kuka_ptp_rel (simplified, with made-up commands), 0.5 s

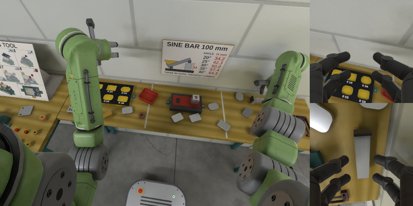R joints 25 36 34 28 23 -106 10, 626 -499 70, 8 -24 -97, 100 -1 9, 40, tips 18 -28 147, 18 28 147, -18 28 147, -18 -28 147. L joints 8 -26 83 85 33 -111 129, 575 277 315, 76 16 -63, 21 -98 0, 37, tips 18 26 147, 18 -27 146, -18 -26 147, -18 27 147. Torso joints 764. Base. Camera 103 9 717, 53 8 -84, 14 -99 0

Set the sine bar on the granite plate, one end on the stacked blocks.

R: PTP_REL {A1 0.24, A2 1.61, A3 -4.17, A4 -0.95, A5 -2.23, A6 4.77, A7 -1.80}
R: GRIP(40.4)
L: PTP_REL {A1 0.02, A2 0.11, A3 0.06, A4 -0.14, A5 0.04, A6 -0.05, A7 0.01}
L: GRIP(36.8)
